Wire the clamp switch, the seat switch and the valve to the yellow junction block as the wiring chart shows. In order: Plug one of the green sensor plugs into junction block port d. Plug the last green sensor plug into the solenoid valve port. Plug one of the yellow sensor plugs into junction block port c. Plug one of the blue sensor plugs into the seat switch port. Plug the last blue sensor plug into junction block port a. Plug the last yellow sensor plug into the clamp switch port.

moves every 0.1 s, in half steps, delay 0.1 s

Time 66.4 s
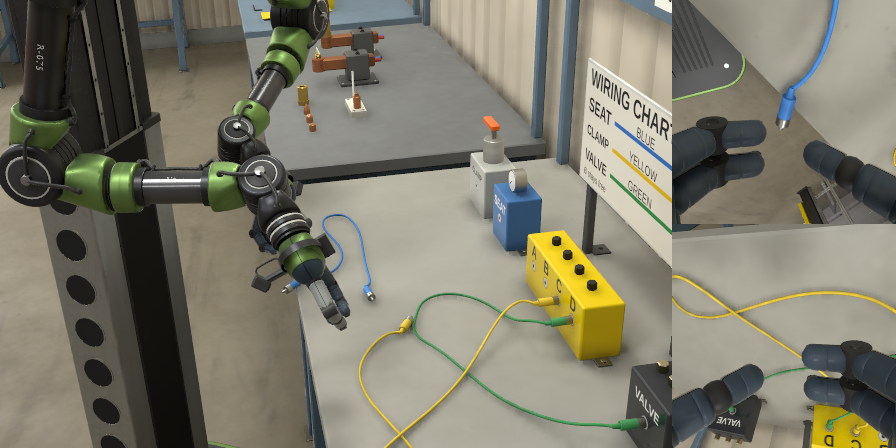C527 R492675527544588483491524597024t500479630i512519630m488520630e380620562 L465693616513592462578467447023t500521629i512481630m488481630e475604715

L512528472540508512500
L514532470540508512500
L514536472538508512500
L512542478532508510500
L508548486526506510500
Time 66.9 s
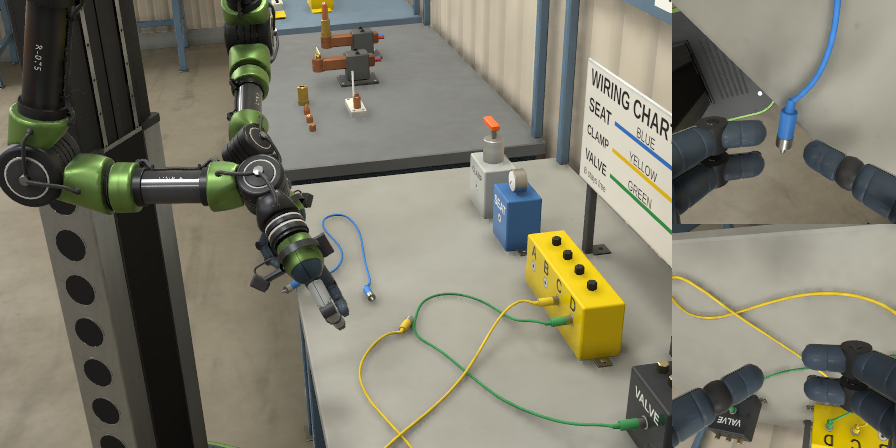C527 R491675526544588483491524597024t500479630i512519630m488520630e380620562 L468700611504599488577489437023t500521629i512481630m488481630e448612710

L504544494518504506500
L500536498512500504500
L500522500508500502500
L498512500
hold
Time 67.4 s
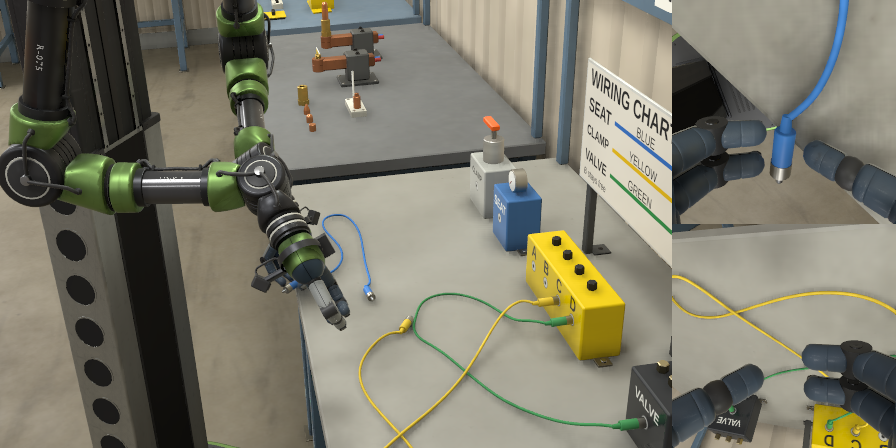C527 R492675526544588483491524597024t500479630i512519630m488520630e380620562 L469707610500600499576500435023t500521629i512481630m488481630e445616700

Lt500497500i500503500m500503500
Lt500495500i500505500m500505500
Lt500495500
Lt500495500i500505500m500505500
Lt500495500i500505500m500505500
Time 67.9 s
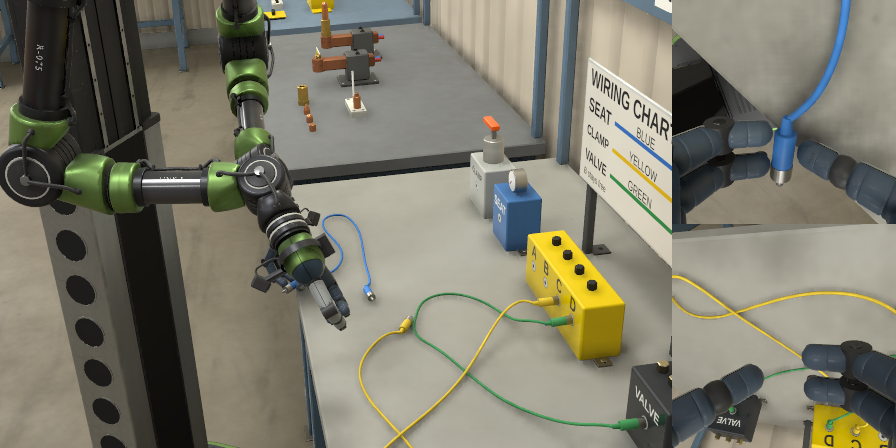C527 R492675526544588483491524597024t500479630i512519630m488520630e380620562 L469708610500600500576500435014t500516629i512485630m488485630e445617700

Lt500495500i500505500m500505500
Lt500499500i500500501m500505500
Lt500495497i500503498m500503498
Lt500489492i500508495m500507495
Lt500484488i500513492m500511492
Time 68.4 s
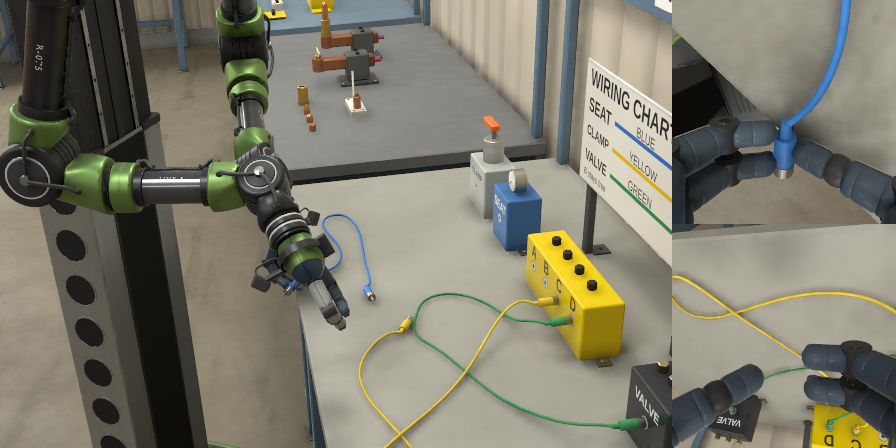C527 R492675526544588483491524597024t500479630i512519630m488520630e380620562 L468708610500600500576500435008t500513629i512487631m488488631e445617700

Lt500486490m500511493
Lt500488493i500513493m500512493
Lt500488493i500512493
L500496500
L504476502498498498500
L512454506492492496500
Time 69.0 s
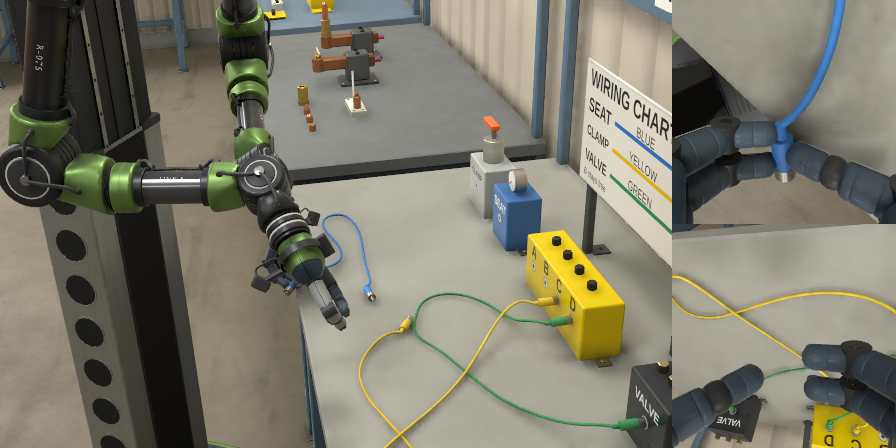C527 R492675526544588483491524597024t500479630i512519630m488520630e380620562 L469708610500600500576500435004t500510626i512488630m488489630e445617700

L532438516480480488500
L556436528466464482500
L578440538458448476500
L590448542456436476500
L594454542460428478500
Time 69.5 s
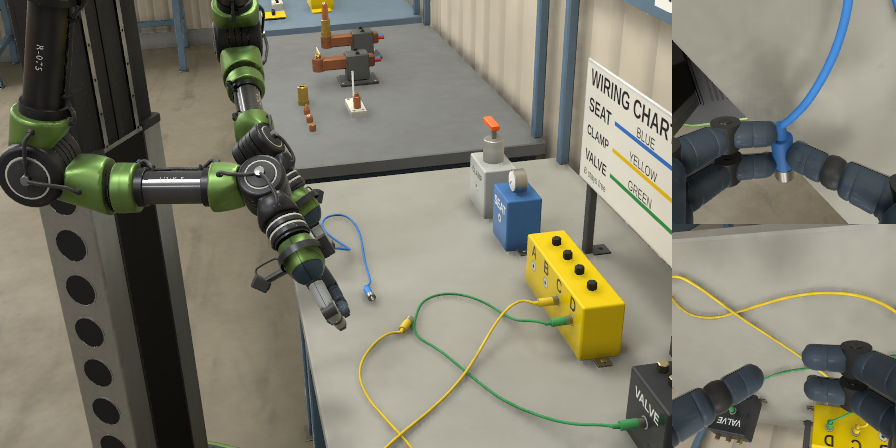C527 R492675526544588483491524597024t500479630i512519630m488520630e380620562 L477697613509598485585485450004t500510626i512488630m488488631e441612709

L596462540464422482500
L600468538468418488500
L604476540472416494500
L606482540476414498500
L608490542478414504500
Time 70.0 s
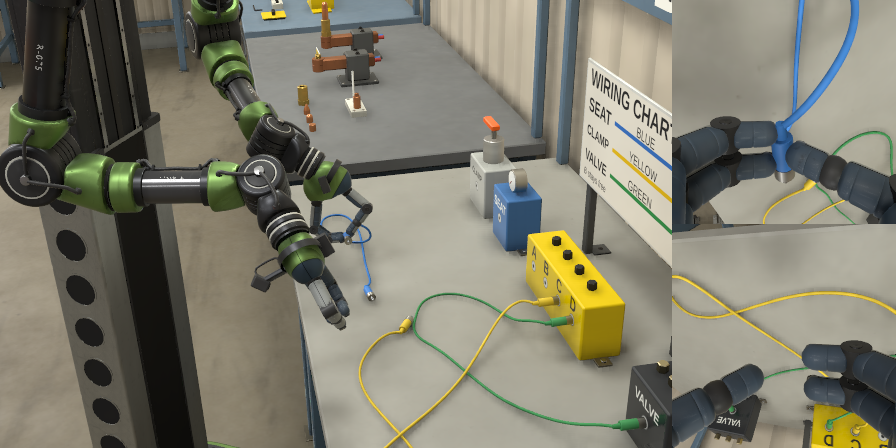C527 R492675527544588483491524597024t500479630i512519630m488520630e380620562 L497689622532591473595469507004t500510626i512488630m488488631e428610707

L608494542478414506500
L610498542478414508500
L608502542476416510500
L608504542474416514500
L606508542470418520500
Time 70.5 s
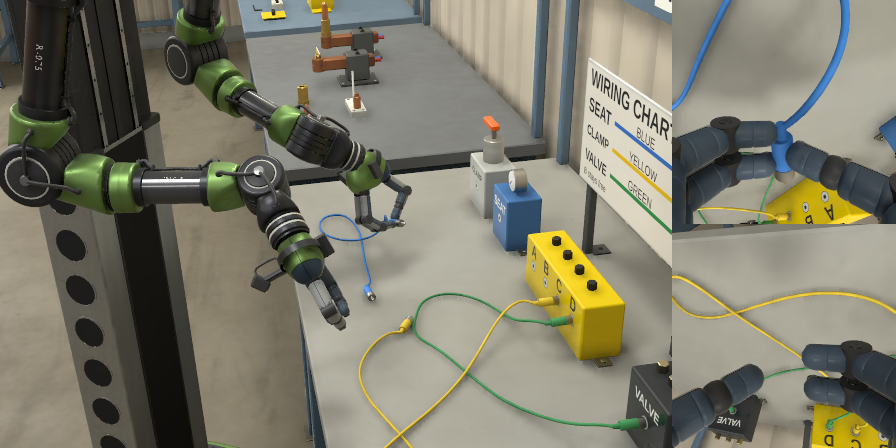C527 R492675526544588483491524597024t500479630i512519630m488520630e380620562 L520687630542588480574479564004t500510626i512488630m488488631e423617687

L606510540468422528500
L602512540466428536500
L598516536466432542500
L590518532466440546500
L582520526468446548500
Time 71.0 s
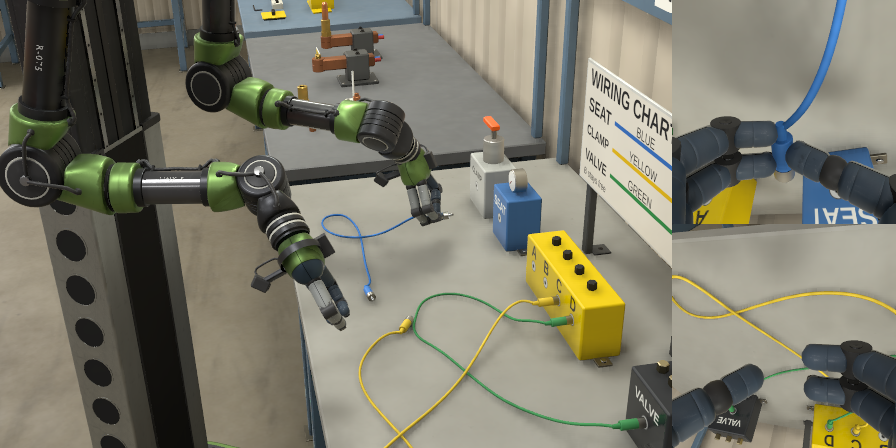C527 R492675526544588483491524597024t500479630i512519630m488520630e380620562 L541690639534592481530509595004t500510626i512488630m488488631e438624666

L570520522472458548500
L558518516478466544500
L542514510482476536500
L530510506488482528500
L516506504492490518500
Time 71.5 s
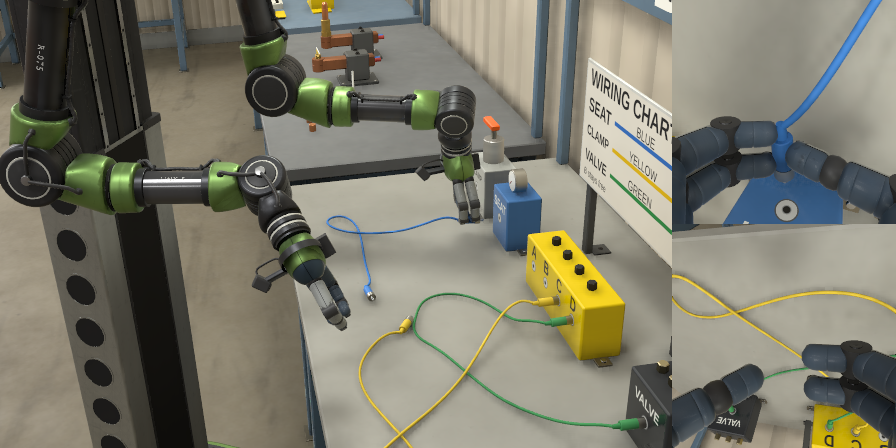C527 R492675526544588483491524597024t500479630i512519630m488520630e380620562 L555695643511595469493531595004t500510626i512488630m488488631e466623659

hold
hold
hold
hold
L502498500500506496500
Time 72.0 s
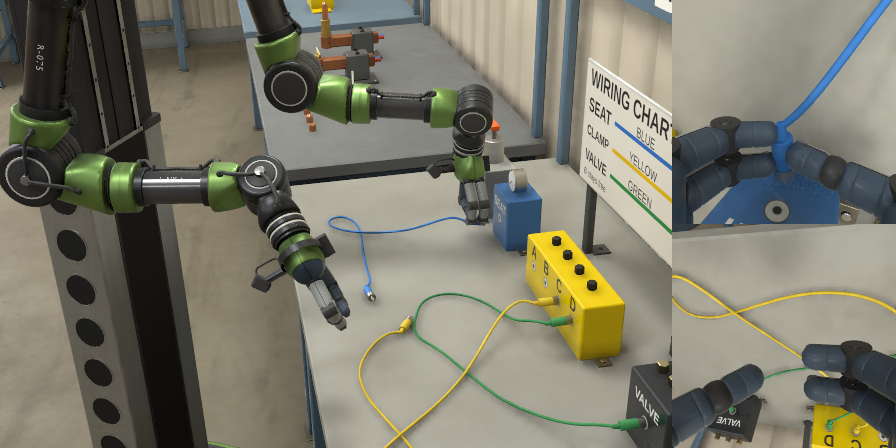C527 R492675526544588483491524597024t500479630i512519630m488520630e380620562 L557696643505594466486534593004t500510626i512488630m488488631e472622658

L506496502502510494500
L510494502502516492500
L514494504502516492500
L516496504500514494500
L520496504500508496500
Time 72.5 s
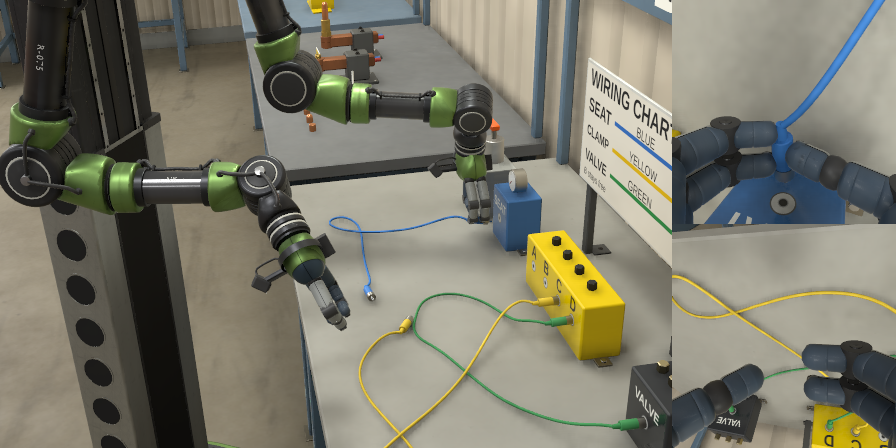C527 R492675526544588483491524597024t500479630i512519630m488520630e380620562 L559695643506594467494534594004t500510626i512488630m488488631e472622658

L520498504
L520498504
L516498504
L516498504
L520496504
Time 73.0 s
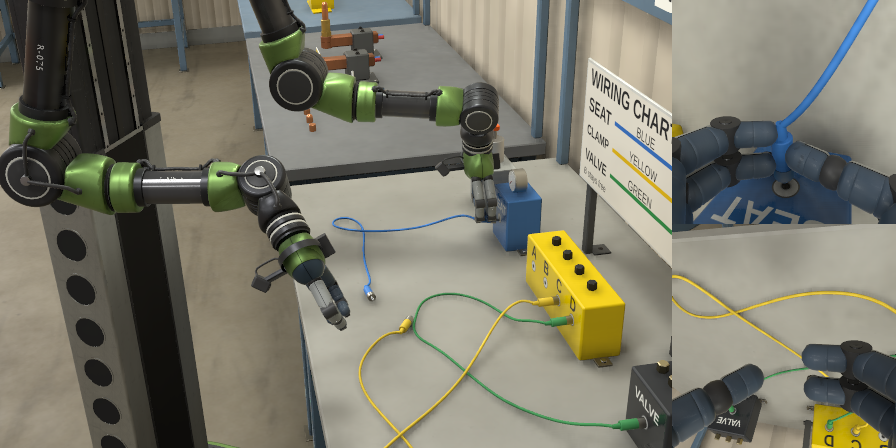C527 R492675526544588483491524597024t500479630i512519630m488520630e380620562 L562695644506594466498534594004t500510626i512488630m488488631e475621658

L526496504
L530498504
L532498504
hold
hold
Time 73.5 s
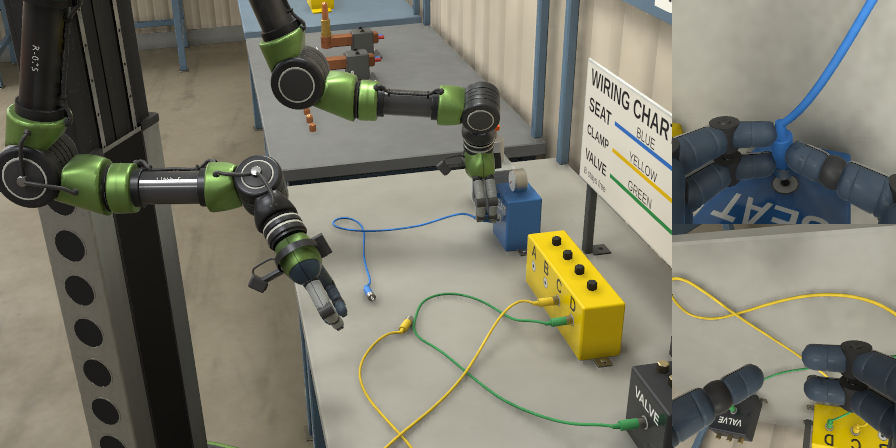C527 R491675526545588483491524597024t500479630i512519630m488520630e380620562 L563695644505594467498534594005t500510626i512487630m488488631e477621658

hold
hold
L510500502
L494498500
L484498500
